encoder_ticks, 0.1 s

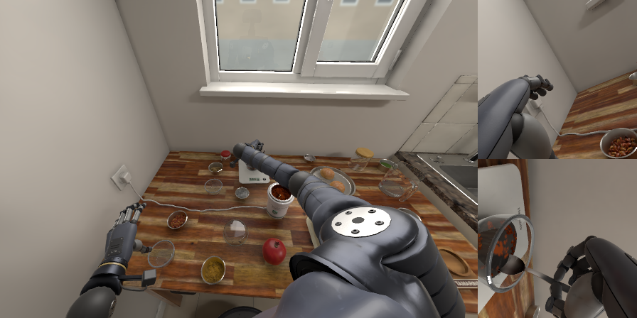R joints 42 38 -39 60 -11 -80 23, 594 -576 109, -36 -72 -59, 90 -44 0, 0, tips 18 35 106, 19 54 108, 7 44 66, -10 42 59, -21 41 53. L joints 0 20 -28 124 2 -37 24, 497 44 174, 54 -37 -76, -73 24 -64, 96, tips 15 23 117, 21 -117 117, 4 -117 118, -13 -118 115, -27 -112 97. Torso joints 823. Base. Head -37 41. Camera 117 -51 682, 60 -45 -66, -60 -80 0
2527,2484,1602,2736,1926,1143,2315,0,18,35,106,19,54,108,7,44,66,-10,42,59,-21,41,53,2044,2273,1726,3461,2068,1623,2323,96,15,23,117,21,-117,117,4,-117,118,-13,-118,115,-27,-112,97,823,0,0,2048,1631,2515

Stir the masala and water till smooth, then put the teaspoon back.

2577,2438,1592,2648,1908,1173,2310,0,19,40,104,20,49,105,7,44,66,-10,42,58,-21,41,52,2043,2274,1727,3461,2069,1624,2323,96,15,23,117,21,-117,117,4,-117,118,-13,-118,115,-28,-114,95,823,0,0,2048,1631,2515
